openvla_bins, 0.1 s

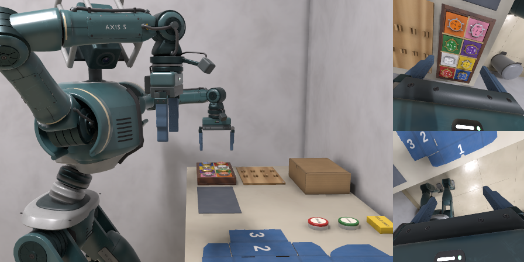R -58 -1 833, 1 99 16, -12 16 -98, 110. L 80 66 1611, 1 99 15, -100 1 -1, 110. Base. Camera 1246, -1 -99 -16

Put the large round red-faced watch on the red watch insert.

done
